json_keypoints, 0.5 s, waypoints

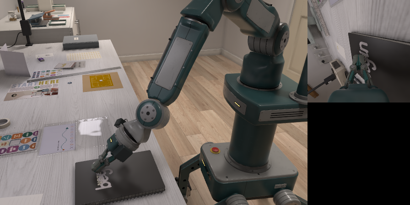R 624 347 27, 73 9 -67, -67 -9 -74, 0. Base. Camera 542 860 476, -11 -88 -46, -99 12 0
{"arm": {"points": [535.5, 336.0, 108.0, 630.3, 347.9, 34.7, 616.9, 346.1, 19.9]}, "base": [0.0, 0.0, 0.000]}

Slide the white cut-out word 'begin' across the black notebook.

{"arm": {"points": [527.2, 335.1, 105.2, 621.8, 347.0, 31.7, 608.4, 345.1, 16.9]}, "base": [-0.1, -0.1, 0.000]}
